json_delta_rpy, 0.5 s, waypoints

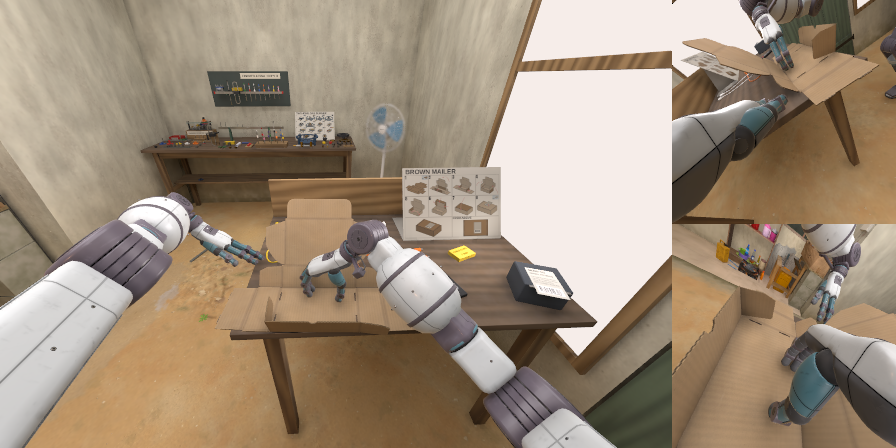R 747 37 843, 0 1 -100, 28 96 1, 70, tips 21 13 153, 29 103 154, 6 103 154. L 894 400 829, 0 -4 -100, 2 100 -4, 35, tips 73 -128 92, 38 -177 119, 6 -189 126. Base. Head 0 31. Camera 226 0 1413, 85 0 -52, 0 -100 0

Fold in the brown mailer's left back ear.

{"right": {"position": {"x": 0.1, "y": 0.2, "z": -0.1}, "rotation": {"roll": -0.5, "pitch": 0.3, "yaw": 0.7}, "thumb": {"thumb_x": -0.1, "thumb_y": 0.1, "thumb_z": 0.1}, "index": {"index_x": 0.0, "index_y": 0.1, "index_z": 0.4}, "middle": {"middle_x": 0.0, "middle_y": 1.0, "middle_z": 0.0}}, "left": {"position": {"x": -9.1, "y": 1.1, "z": -1.2}, "rotation": {"roll": -0.2, "pitch": 0.4, "yaw": 0.0}, "grip": 0.29, "thumb": {"thumb_x": -0.6, "thumb_y": -0.3, "thumb_z": -0.2}, "index": {"index_x": -0.1, "index_y": -0.1, "index_z": -0.1}, "middle": {"middle_x": -0.8, "middle_y": 0.3, "middle_z": -0.6}}, "base": {"forward": 0.6, "left": 0.2, "turn_left": 0.0}}
